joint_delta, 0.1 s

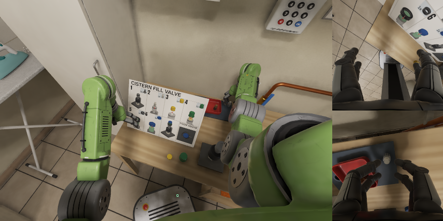R joints 42 37 28 25 145 109 -125, 509 -579 65, 0 0 -100, -66 -75 0, 29, tips 18 -22 147, 18 23 147, -18 24 146, -18 -24 146. L joints -16 -26 93 50 108 162 -146, 451 89 206, 0 0 -100, 0 -100 0, 126, tips 18 74 147, 18 -74 147, -18 -74 147, -18 74 147. Torso joints 695. Base. Camera 102 -23 781, 54 -16 -82, -29 -96 0

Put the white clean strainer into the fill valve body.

R500502486501508483508480t500511500i500488500m500489500r500511500 L500499500500500500500500
